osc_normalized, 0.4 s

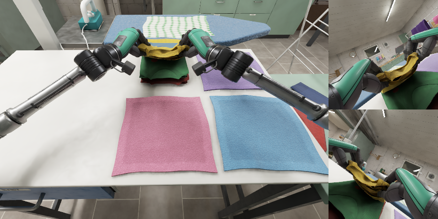R 659 -59 997, 60 46 -66, 62 25 74, 4, tips 15 33 126, 22 51 126, 6 53 127, -13 48 122, -28 49 110. L 664 61 998, 60 -46 -65, -62 25 -75, 3, tips 15 -34 125, 21 -54 127, 1 -51 126, -12 -47 122, -28 -49 109. Base. Head 0 42. Camera 141 0 1283, 65 0 -76, 0 -100 0

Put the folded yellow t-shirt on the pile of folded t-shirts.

[-0.092, 0.009, -0.114, 0.022, -0.052, -0.003, 1.00, 0.000, 0.000, 0.000, -0.002, -0.006, -0.002, 0.000, 0.000, 0.000, 0.000, 0.000, 0.000, 0.000, 0.000, 0.000, -0.093, 0.009, -0.116, -0.018, -0.055, 0.001, 1.00, 0.000, 0.000, 0.000, 0.000, 0.000, 0.000, 0.000, 0.000, 0.000, 0.000, 0.000, 0.000, 0.000, 0.000, 0.000, 0.000, 0.000, 0.000, 0.000, 0.000]
